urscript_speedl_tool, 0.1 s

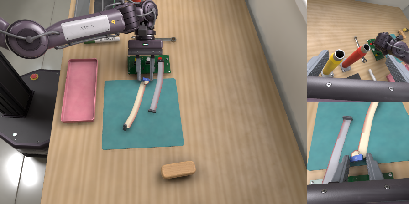R -4 674 469, 2 65 -76, -100 -1 -3, 31. L -86 427 860, 61 56 -56, -40 -39 -83, 110. Camera 693, 3 87 48, 100 -3 0

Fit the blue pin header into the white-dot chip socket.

speedl(in_tool([0.004, -0.003, 0.000, -0.22, -0.37, -0.14]), a=5) # right
rq_move(183) # right
speedl(in_tool([0.000, 0.000, 0.000, 0.00, 0.00, 0.00]), a=5) # left
rq_move(0) # left
